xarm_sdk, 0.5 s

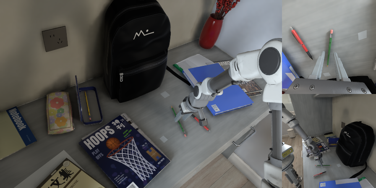R 493 159 780, 24 10 -97, -39 92 0, 28. Camera -151 357 1544, 70 -1 -71, 12 -98 13
arm.set_servo_cartesian([493.1, 158.6, 779.9, -179.8, 15.0, -156.8])
arm.set_gripper_position(301)

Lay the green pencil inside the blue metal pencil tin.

arm.set_servo_cartesian([497.0, 160.5, 763.7, -179.9, 15.2, -156.8])
